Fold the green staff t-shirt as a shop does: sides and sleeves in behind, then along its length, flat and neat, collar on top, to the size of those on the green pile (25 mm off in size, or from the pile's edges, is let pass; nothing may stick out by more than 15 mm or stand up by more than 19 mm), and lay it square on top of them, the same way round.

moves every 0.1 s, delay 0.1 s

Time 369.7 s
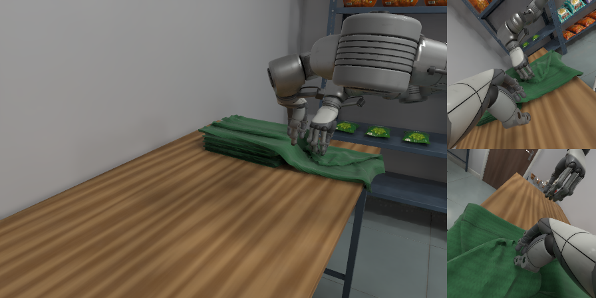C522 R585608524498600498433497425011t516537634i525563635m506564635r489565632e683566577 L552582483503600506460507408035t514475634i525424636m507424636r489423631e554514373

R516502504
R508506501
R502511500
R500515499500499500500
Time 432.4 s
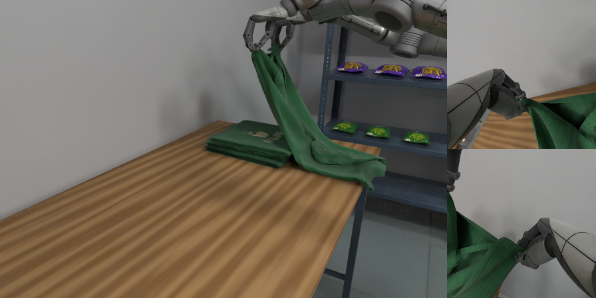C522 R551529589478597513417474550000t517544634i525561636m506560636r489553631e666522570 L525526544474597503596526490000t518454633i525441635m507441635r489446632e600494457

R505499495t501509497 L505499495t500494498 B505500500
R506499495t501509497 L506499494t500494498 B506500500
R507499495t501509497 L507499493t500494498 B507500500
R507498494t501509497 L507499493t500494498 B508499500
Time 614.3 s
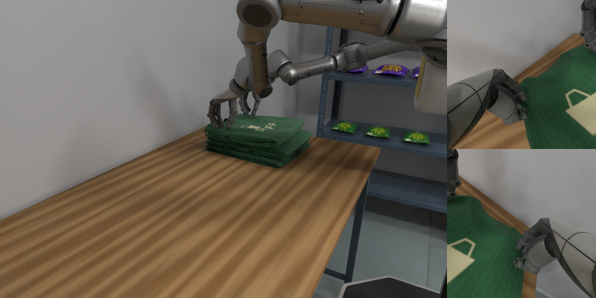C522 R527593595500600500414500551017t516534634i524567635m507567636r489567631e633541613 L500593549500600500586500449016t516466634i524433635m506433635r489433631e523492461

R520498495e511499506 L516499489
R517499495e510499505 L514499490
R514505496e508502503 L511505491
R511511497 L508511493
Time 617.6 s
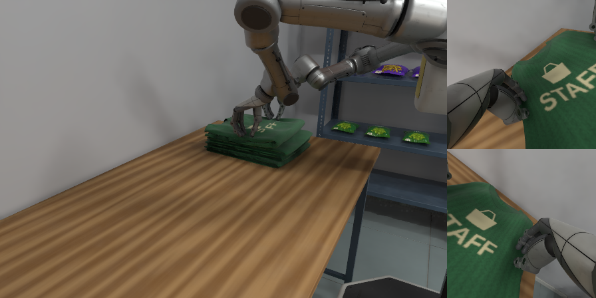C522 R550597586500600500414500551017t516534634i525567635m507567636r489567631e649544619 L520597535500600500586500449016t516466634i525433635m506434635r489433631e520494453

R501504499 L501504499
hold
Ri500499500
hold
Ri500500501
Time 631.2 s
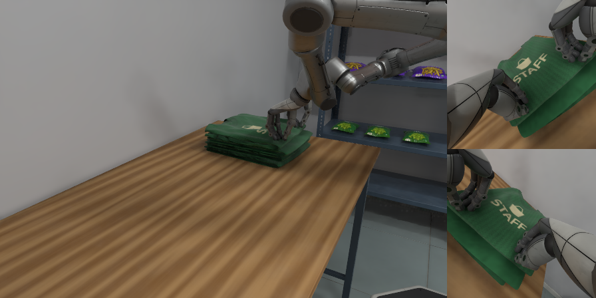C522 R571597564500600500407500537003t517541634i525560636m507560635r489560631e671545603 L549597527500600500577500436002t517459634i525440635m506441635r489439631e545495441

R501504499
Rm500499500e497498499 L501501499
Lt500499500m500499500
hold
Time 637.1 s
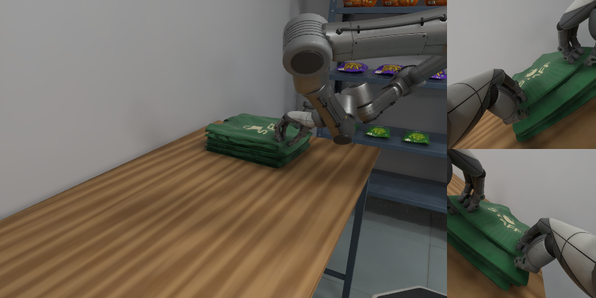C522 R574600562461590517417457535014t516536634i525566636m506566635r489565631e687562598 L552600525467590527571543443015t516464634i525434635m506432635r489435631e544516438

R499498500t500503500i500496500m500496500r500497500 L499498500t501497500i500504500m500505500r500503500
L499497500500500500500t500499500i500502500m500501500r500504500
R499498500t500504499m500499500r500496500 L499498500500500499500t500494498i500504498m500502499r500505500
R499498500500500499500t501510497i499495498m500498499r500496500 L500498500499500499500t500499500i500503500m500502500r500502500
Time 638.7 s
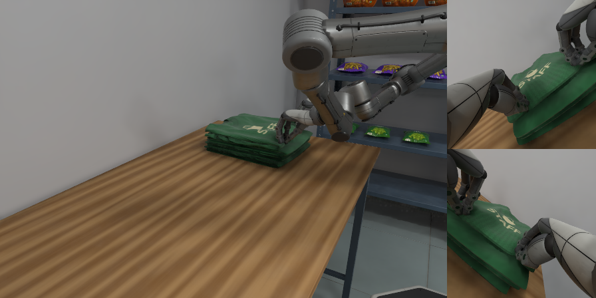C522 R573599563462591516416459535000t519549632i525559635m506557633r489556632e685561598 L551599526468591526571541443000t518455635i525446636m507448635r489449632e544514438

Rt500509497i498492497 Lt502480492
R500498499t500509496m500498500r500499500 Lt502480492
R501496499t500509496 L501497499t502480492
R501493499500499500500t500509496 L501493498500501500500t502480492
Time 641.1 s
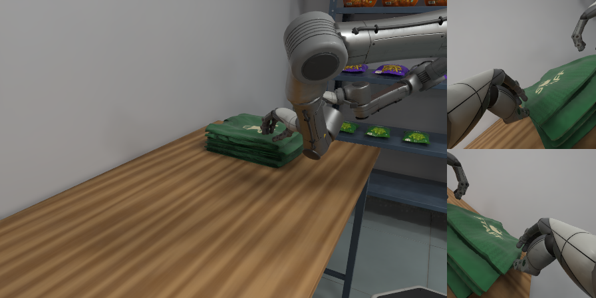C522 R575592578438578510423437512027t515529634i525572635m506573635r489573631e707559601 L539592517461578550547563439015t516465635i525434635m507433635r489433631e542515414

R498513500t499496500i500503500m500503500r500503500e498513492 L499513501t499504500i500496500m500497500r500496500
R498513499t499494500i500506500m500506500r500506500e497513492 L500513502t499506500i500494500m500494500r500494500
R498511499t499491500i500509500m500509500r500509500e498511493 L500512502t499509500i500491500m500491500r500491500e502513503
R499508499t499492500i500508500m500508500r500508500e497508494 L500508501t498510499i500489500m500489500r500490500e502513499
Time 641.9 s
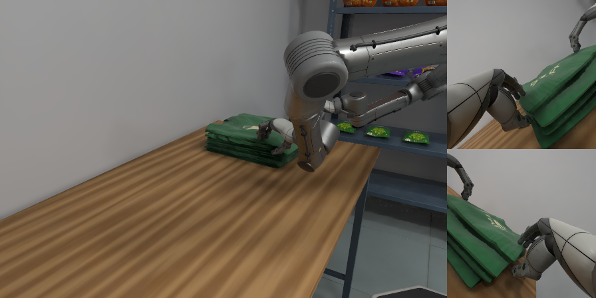C522 R574600578437577510424436512051t513517634i525584635m507585635r489585631e708566596 L538600518461577551546564439049t513482634i525417635m507416635r489416631e543523414

hold
hold
R500499499
R499499498 L500499500
R498498497 L500498501
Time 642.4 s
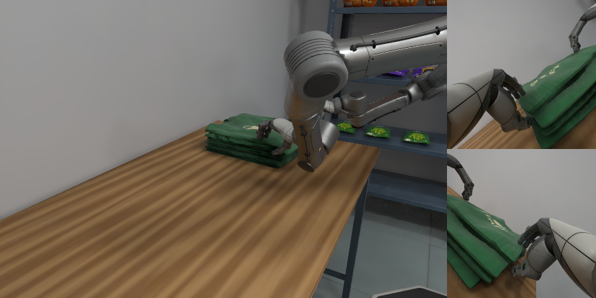C522 R574600578437577510424436512051t513517634i525584635m507585635r489585631e707566596 L538600518461577551546564439051t513483634i525416635m507415635r489415631e543523414

R498498497 L500497502
R498497497 L501496502
R499496497t500501500i500499500m500499500r500499500 L501496501t500499500m500501500r500501500
R500495497 L502496501
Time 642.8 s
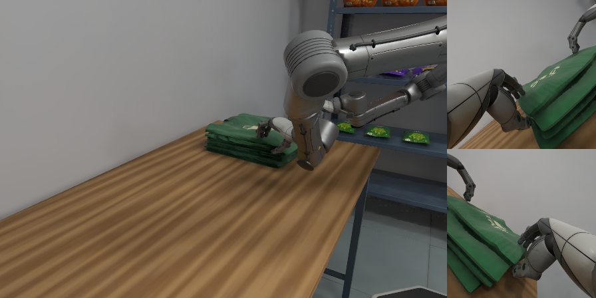C522 R573600577437577510424436512051t513517634i525584635m507585635r489585631e706566596 L538599519461577551546564439051t513483634i525416635m507415635r489415631e543523415

R500494497 L502495500i500501500
R500494497t500501500 L502494500t500496500i500503500r500504500
R500494498t500502500i500499500m500499500r500499500 L502494500t501491500i499505500m500502500r500505500
R500494498t500505499i500497500r500495500 L502495501t501486498i499508499m500504499r500505500
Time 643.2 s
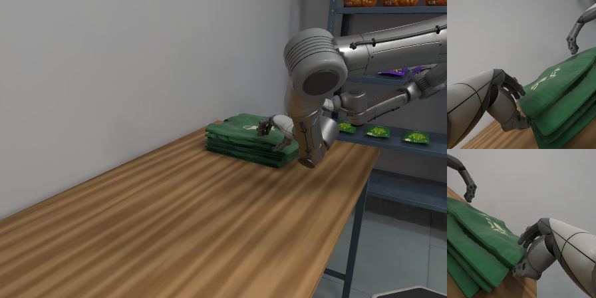C522 R572598576437577510424436512050t513518634i525584635m507584635r489584631e705565597 L538598520461577551546564439047t514481634i525418635m507416635r489418632e543522415

R500494497t501509498i500495499m500497499r500494500 L502495501t501489498m500504499r500504500
R500496496t501514498i499492499m500496499r500494500 L503496501t499506500i500497500m500500501r500498500
R500497496t500498500i500500501m500499500r500501500 L503497502t498509502i501495501m500499501
R500498496t499494501i500503501m500500501r500503500 L504498503
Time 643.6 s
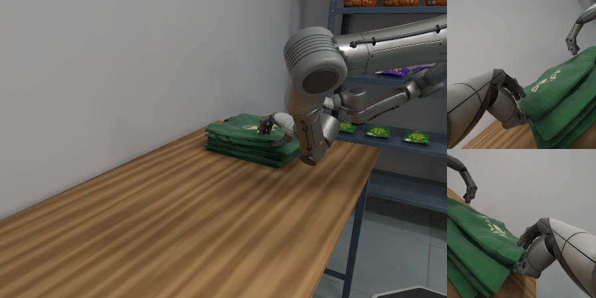C522 R572596576437577510424436512034t515529633i524577635m506580634r489578631e705564598 L539596520461577551546564439038t515474633i524421635m507419635r489420632e543522415

R499498496t499493501i500503500m500500501r500503500 L504499503i501500500m500501500r500500499e500500508
R499499495 L504500503i500501500r500501500
R499500495 L503500504t500499500m500501500
R499500496r500499500 L503500503
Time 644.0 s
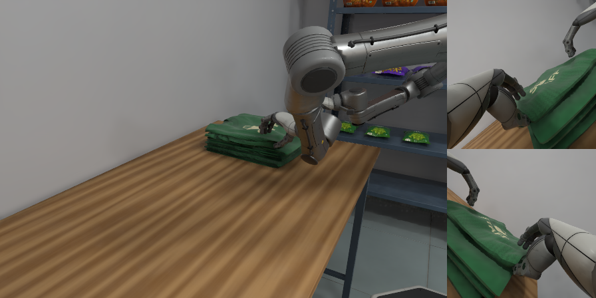C522 R572596574437577510424436512043t514522634i524580635m506580635r489581632e704564598 L540596522461577551546564439043t514479634i525420635m507419635r489419631e543522417

R499500496 L503500502
L503500501
R500500497 L502500501
hold
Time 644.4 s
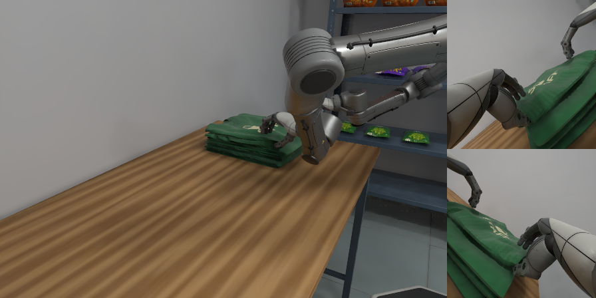C522 R571596573437577510424436512043t514521634i524580635m506580635r489580632e703565597 L541597523461577551546564439042t514478634i525420636m507420635r489419632e543522418

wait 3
Rt500501500m500499500r500498500 Lt500499500i500501500m500501500r500501500
R501500499500499500500t500505500i500498500m500498500r500495500 L501500499500501500500t500498500i500502500m500502500r500502500
R502500499t500501500i500499500r500499500 L502500499500502500500t500497500m500501500r500505500
R503500499500499500500t500503500i500496500m500496500r500498500 L502500498500502500500t501493498i500504499m500502499r500506500
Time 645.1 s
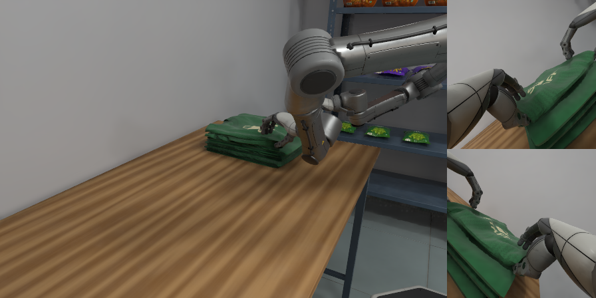C522 R571597573437577510424436511039t514524634i524579635m506579635r489577632e703565597 L541597523462577552546564438039t514477634i525421636m507421635r489421631e543523418

R503500499500498500500t500503500i500496500m500496500r500498500 L501500498500502500500t500497500i500503500m500503500r500502500
R503501499i500496500m500495500r500496500 L501501498500502500500t500499500i500501500m500501500r500503500
R502501499500499500500t501504500i500496500m500496500r500496500 L502501498500502500500t500496500i500502500m500501500
R502500499500499500500i500496500m500496500r500496500 L502501498500502500500t500499500m500502500r500504500
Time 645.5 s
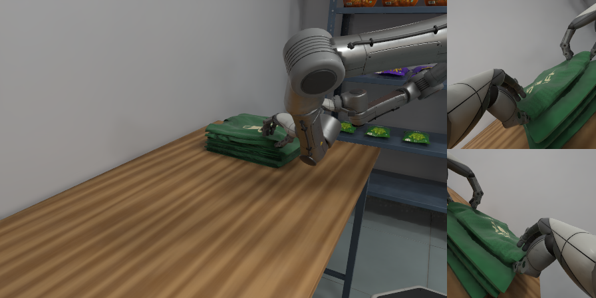C522 R572597573436577509424436510032t515526634i524575635m506574635r489574632e704565597 L542597523463577553544564437033t515473634i525424635m507423635r489426632e543522417

R503500500t501503500i500496500m500496500r500496500 L501500498500502500500t500497500i500505500m500505500r500504500
R503501500500499500500t501503500i500496500m500495500r500496500 L501500498500502500500t500497500m500506500r500505500
R503501499t501503500i500496500r500496500 L501500497501502500500i500504500m500505500
R502500499500499501500t501504500i500496500m500496499r500496500 L500500497501502500500t500497500i500505500m500505500r500504500
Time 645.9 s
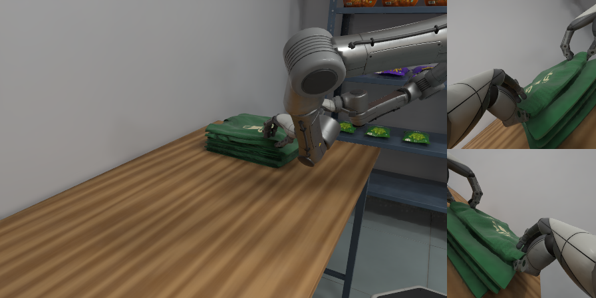C522 R573598573436577508424436508023t515530634i524570635m506568636r489569632e705565597 L542598522465577554542564436024t515469634i525429635m507429635r489431632e543522416

R502500500i500496500m500496499r500496500 L500500498t500497500m500505500r500503500
R502500500500499500500t501504500i500496500m500497500 Li500505500m500505500
Rt501504500e498497502 L501500499t500497500
Rt500501500i501500500m500501500r500499500 Lt501497500
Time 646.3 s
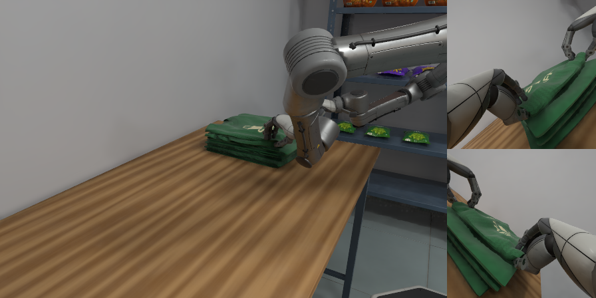C522 R573598573436577507424436508014t516534634i524565635m506565635r489565632e706566596 L542598522466576555541565436016t516466634i525434635m507434635r489435632e543522415

Rt500505499i500497499m500498499r500495500 L501499499t500496499i499502499r500504500
Rt501510497i499494498m500496498r500494500 Lt501492498i499505499m500503499r500506500
Rt501512497i499493498m500495499 Lt501489497i499507498m500504499
Rt500509497 Lt500491497
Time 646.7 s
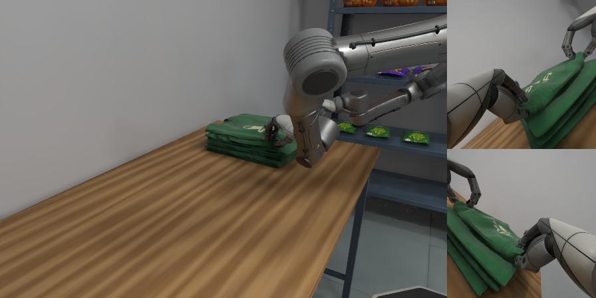C522 R573598573436577507424436507006t517540633i524562634m506563634r489560632e706565597 L542598522466576555541564436006t517460633i524438635m507437635r489439632e543522415

Rt500507497 Lt500493498m500503499r500502500
Rt500508498i499494499m500496499r500499500 Lt500494498i500504499
Rt500508498 Lt500494498
Rt500508498i499494498r500499500 Lt500494498i499505499m500503499r500501500
Rt500509497i499493497m500496498r500498500 Lt500494498
Rt501510497i499493498 Lt500493498i499505498m499504499
Rt501510497 Lt500493498r500501500
Rt501510497 Lt500493498
Rt501510497m499495499r500499500 Lt500493498i499505498
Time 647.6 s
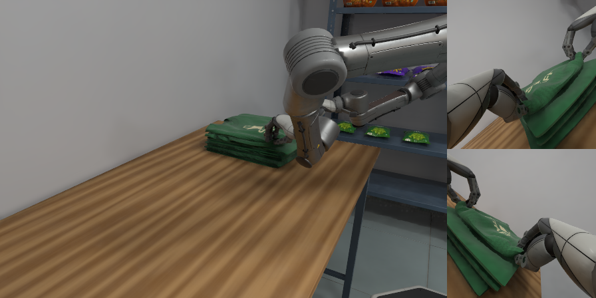C522 R573598573436577507424436507005t517540633i524561635m507562635r489557632e706565597 L542598522466576555541564436002t517457633i524440635m506439635r489443632e543522415

Rt501510497 Lt500493498
Rt501510497 Lt500493498
Rt501511497i499492497r500499499 Lt500493498
Rt501513496i499491497m500495498 Lt500490497i499507498m500504499r500501500
Rt501516494i499489496m500494497r500499500 L501499498t501487495i499509497m500505498
R502499499t501517494m500493497 L501499497t501487495m500506498
R504499500t501517494r500499500 L502499496t501487495i499510497
R505499500t501517494 L502499495t501487495
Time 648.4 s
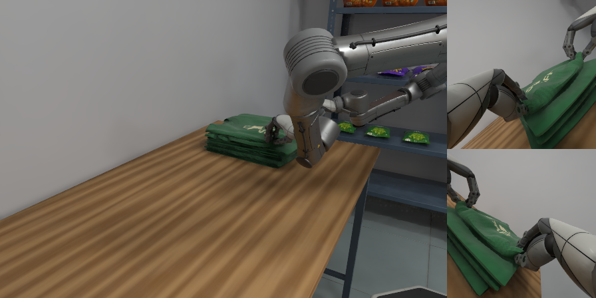C522 R574598573436577507424436507004t517541634i525560635m507561636r489555632e706565597 L542598521466576555541564436001t517457633i524440635m506439635r489444632e543522415

R506499500t502517494 L502499495t501486495m500506497r500501500e499496499
R506499500t501517494 L502499494t501486495
R505498500t501517494 L502499494t501485495i498510496
R505498500t502517494 L502499494t501485495r500501500
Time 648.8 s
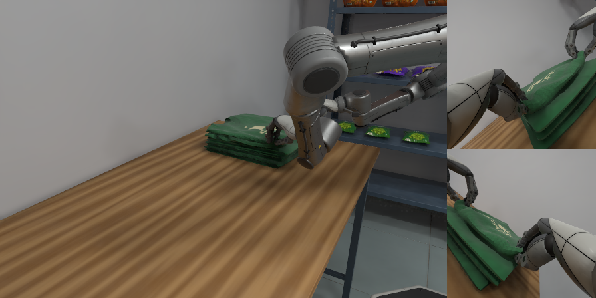C522 R576598573436577507424436507004t517541634i525560635m507561636r489555631e708565597 L543598519466576555541564436001t517457633i525440635m506440635r489445632e543521414

R504499500t502517494r500499500 L502499496t501485494m500507497
R503499500t502517494m499492497 L502499497t501485494i499511496
Rt502517494 Lt501485494
Rt502517494 Lt501485494
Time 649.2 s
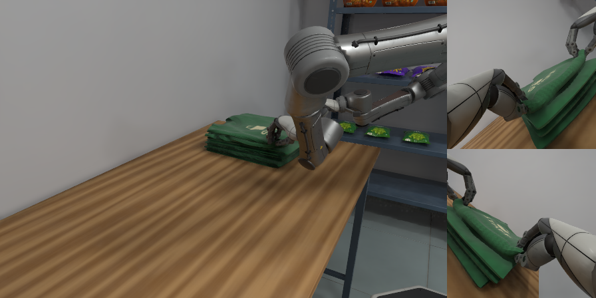C522 R577598573436576507424436507004t517541634i525560635m506561636r489554631e710565597 L543598518466576555541565436001t517457633i525440636m507439636r489446632e543521413

Rt502517494i497489496 Lt501485494
Rt502517494 Lt501485494
Rt502517494 Lt501485494
Rt502518494 Lt501485494
Rt502518494 Lt501485494
Rt502518493 Lt501485494
R502499499t502518493i499488495m500492496r500499500 L501499498t501485494
R504499498t502518493 L502499497t501485494
R505499498t502518493 L503499497t501485494
R504499498t502518493i498488496 L504499497t501485494
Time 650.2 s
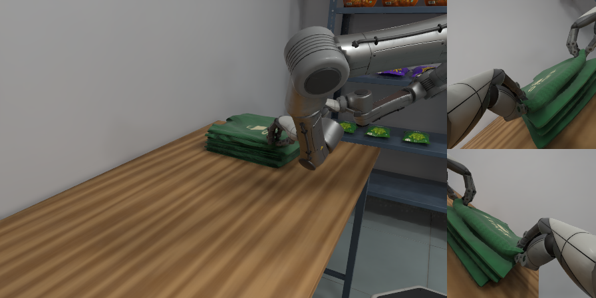C522 R578598573436577507424436508004t517541634i525560635m507561636r489553631e710565597 L544598518466576555541564436001t517457633i525440636m507439636r489446632e543521412

R504499499t502518493 L503499496t501485494
R504499499t502518493 L503499496t501485494
R504499498t502518493m499491496 L503499497t501485494
R504499498t502518493 L503499497t501485494
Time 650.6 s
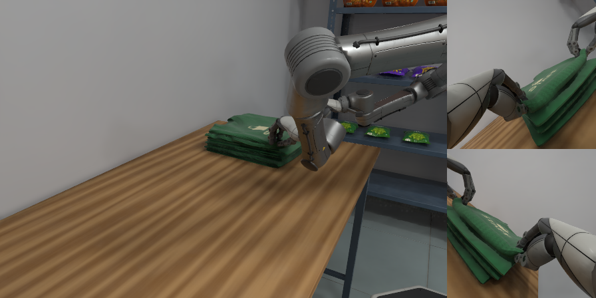C522 R579598573436577507424436508004t517541634i526560636m507561636r489553631e712565597 L545598516466576555541564436001t517457633i525440636m507439636r489446632e543522412

Rt502518493 Lt501485494
Rt502519493 Lt501485494
Rt502519493 Lt501485494
Rt502519493 Lt501485494
Rt502519493 L501499499t501485494
R502499499t502519493 L502499498t501485494
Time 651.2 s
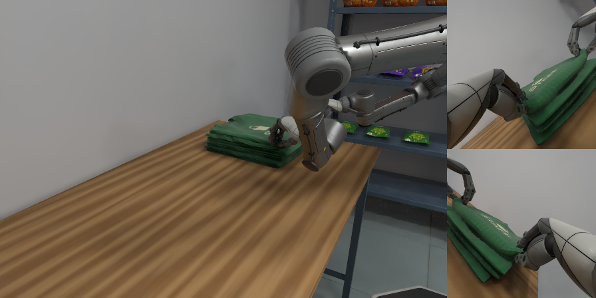C522 R580598573436576507424436507004t517540634i526559636m506561636r489553631e712565596 L545598516466576555541564436001t517457633i525440636m507439636r489446632e543522411

R503499498t502519493 L503499498t501485494
R504499498t502519493 L503499497t501485494
R504499497t502519493 L504499497t501485494
R505499497t502519493 L505499496t501485494
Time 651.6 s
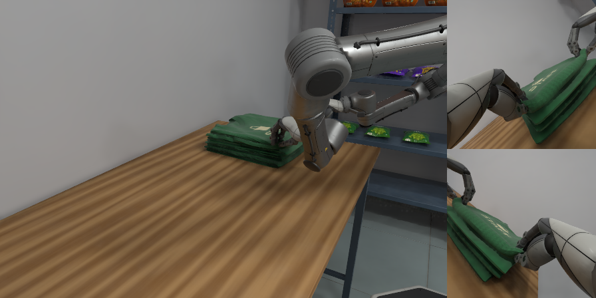C522 R580598572436576507424436508004t517540634i526559636m506561636r489553631e713565596 L546598515466576555541564436001t517457633i525440636m507439636r489446632e543522411

R506499496t502519493 L506499496t501485494e500499503
R506499496t502519493e501497501 L506499496t501485494
R505499496t502519493 L506499497t501485494
R504499497t502519493 Lt501485494
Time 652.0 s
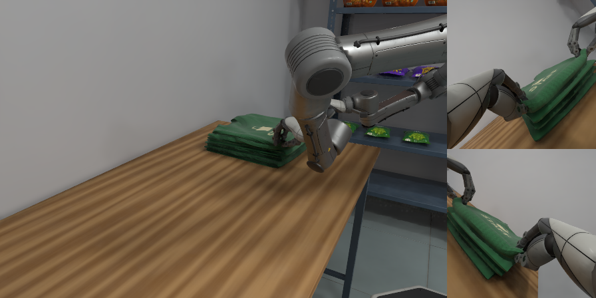C522 R582598571436576507424436508004t517540634i526559636m506561636r489553631e715565596 L548598514466576555541565436001t517457633i525440636m507439636r489446632e543522411

R503499498t502519493 L502499498t501485494
R502499499t502519493 Lt501485494
Rt502519493 Lt501485494
Rt502519493 L501499499t501485494
Rt502519493 Lt501485494
Rt502518493 Lt501485494m499507497
Rt501514495i498492496m500494497r500502500 Lt501489496i498508497m499505498r500499500
Rt500506498i499497498m500498498r500506500 L501499500t500498500i499502499m500501499r500494500
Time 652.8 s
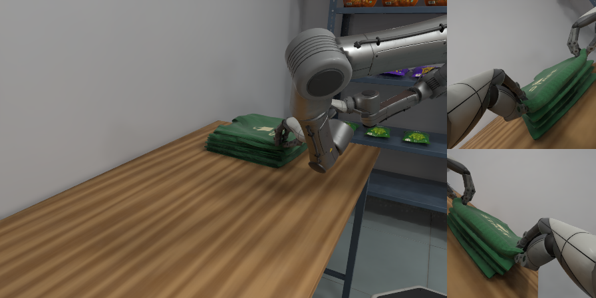C522 R583598570436576507424436508004t517540634i526559636m506561636r489553631e715564596 L549598514466576555541564436001t517457633i525440636m507439636r489446632e543522410

Rt500498500i499503500m500502499r500508500 L501498500t499505501i500497500m500497500r500492500
R502499499t499497500i499503500m500502499r500509500 Lt499506501i500496500r500492500
Ri499503500m500502499 Lm500497500
R501499499t500498500 Lm500499500
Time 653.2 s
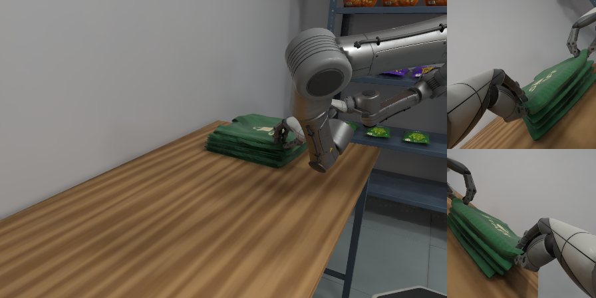C522 R583598570436577507424436507010t516537634i525563636m506563635r489562631e715564596 L549598514466576555541564436009t516462634i525437635m506437636r489437631e543522411

Rt499497500i500503500m500503500r500504500 L500498500t500503500i500497500m500497500r500497500
Rt500498500m500502500r500503500 Lt500502500i500498500m500498500
hold
Rt500499500i500501500m500501500r500502500 Lt500501500i500499500m500499500r500499500
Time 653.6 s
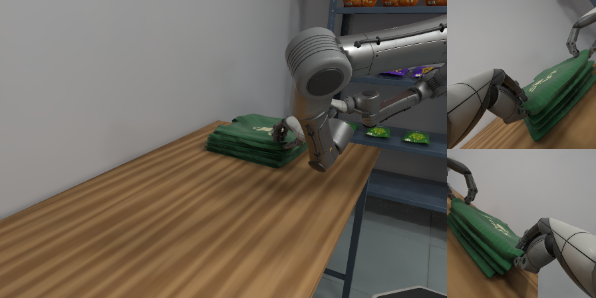C522 R583598570436577507424436508015t516535634i525566636m506566635r489567631e715564596 L549597514466576555541564436014t516465634i525434636m507434636r489434631e543522411

R501498500t500498500i500502500m500503500r500503500 L500499499t500503500i500497500m500497500r500497500
R501498501m500502500r500502500 L499498498t500501500i500499500m500499500r500499500
R501498502t499496500i500504500m500504500r500504500 L499498498t499504500i500496500m500496500r500496500
R501498502t500499500i500502500m500501500r500501500 L499498497t500501500i500499500m500499500r500499500
R501498503t499496500i500504500m500504500r500504500 L498498497t499504500i500496500m500496500r500495500
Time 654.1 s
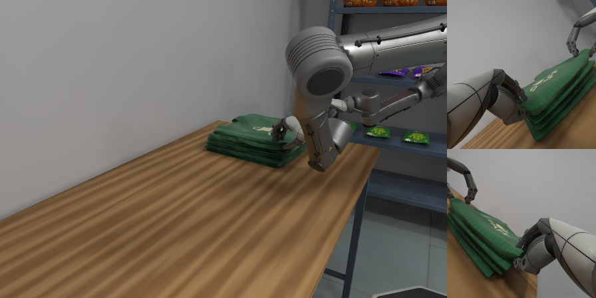C522 R584598571436577507424436507022t515532634i525570636m506570635r489570631e716564597 L548597514466576555541564436020t516468634i525431636m507431636r489431631e543521410

R502497503t500499500i500501500m500501500r500501500 L498498496t500501500i500499500m500499500r500499500
R503496504500501499500t499496500i500504500m500504500r500504500 L498497496499500500500t499504500i500496500m500496500r500496500
R503495504t500499500i500501500m500501500r500501500 L498496495498500499500t500501500i500499500m500499500r500499500
R503495505500501498500t499497500i500503500m500503500r500503500 L497494494498499499500t499504500i500496500m500496500r500496500
